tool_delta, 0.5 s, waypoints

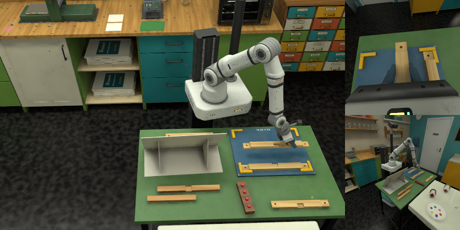R 645 1379 1190, 57 82 1, 2 0 -100, 35. Base. Camera 1470, -1 70 72, 100 1 0

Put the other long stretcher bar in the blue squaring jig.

R480380501501500500485 B500500500
